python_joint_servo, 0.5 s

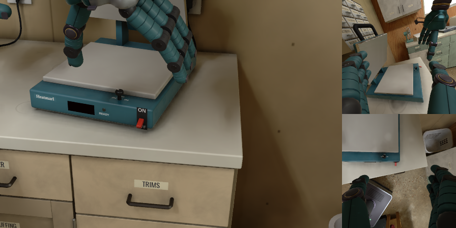R joints -29 38 -18 119 136 -11 -70, 683 -27 215, 35 10 -93, 55 -83 12, 202, tips 0 -120 232, 37 117 235, 0 117 235, -37 117 235. L joints 50 38 -1 124 85 74 -105, 609 314 306, 74 -67 -7, -65 -69 -31, 202, tips 0 120 232, 37 -117 234, 0 -117 234, -37 -117 234. Torso joints 219. Camera 187 -755 559, 57 67 -47, 78 -63 3
right.servo_j([-0.498, 0.667, -0.307, 2.072, 2.370, -0.189, -1.219])
right.gripper.move(0.202)
right.move_thumb(0.000, -0.120, 0.232)
right.move_index(0.037, 0.117, 0.235)
right.move_middle(0.000, 0.117, 0.235)
right.move_ring(-0.037, 0.117, 0.235)
left.servo_j([0.870, 0.662, -0.018, 2.171, 1.484, 1.296, -1.837])
left.gripper.move(0.202)
left.move_thumb(0.000, 0.120, 0.232)
left.move_index(0.037, -0.117, 0.234)
left.move_middle(0.000, -0.117, 0.234)
left.move_ring(-0.037, -0.117, 0.234)
torso.move(0.219)

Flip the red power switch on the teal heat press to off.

finish()
